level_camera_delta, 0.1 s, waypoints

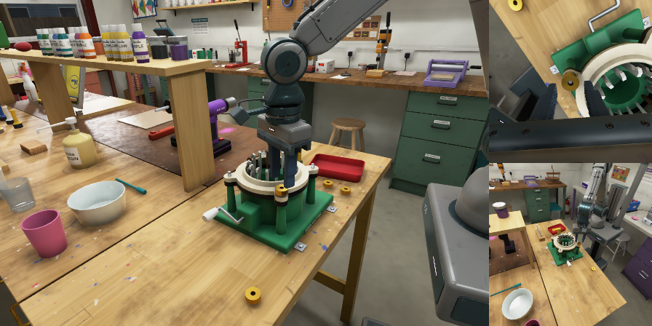R 64 287 510, 1 100 0, -49 0 87, 38. Camera 1312, -2 44 90, 100 4 0

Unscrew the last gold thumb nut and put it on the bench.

R500507500500499500500
